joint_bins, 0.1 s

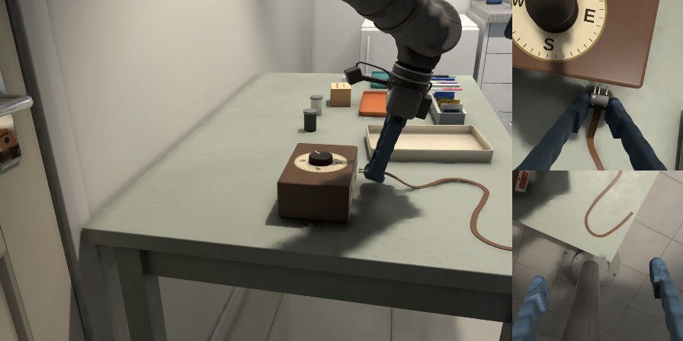R joints 111 19 -93 108 -104 106 -144, 416 0 1086, 0 0 -100, 32 -95 0, 124. L joints 91 14 -120 68 115 -86 155, 631 152 817, 6 25 -97, 97 -26 0, 20. Camera -157 368 1167, 92 0 -40, -2 -100 -4

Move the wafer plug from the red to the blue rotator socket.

128 128 128 128 128 128 128 255 128 129 128 129 128 128 128 0
